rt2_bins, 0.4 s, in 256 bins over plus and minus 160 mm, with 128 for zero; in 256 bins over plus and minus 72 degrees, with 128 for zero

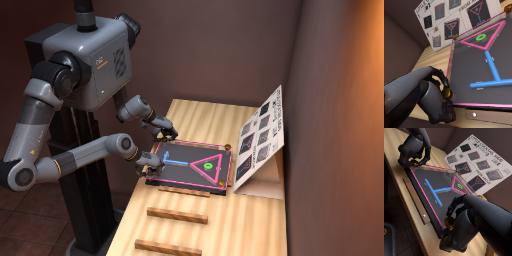R 283 -57 37, -1 0 -100, 77 63 -1, 17, tips 17 23 107, 26 69 109, 6 44 75, -13 40 66. L 240 160 37, 0 -2 -100, -75 -66 1, 15, tips 17 -24 107, 26 -68 108, 6 -44 74, -13 -40 66. Base. Camera 798 -937 1006, -29 75 -59, 93 37 1

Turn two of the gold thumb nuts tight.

0 128 127 128 129 128 166 228 128 130 128 128 128 128 128 128 128 128 128 128 127 127 129 129 129 167 223 128 130 128 128 128 128 128 128 128 128 128 128 128 128 128
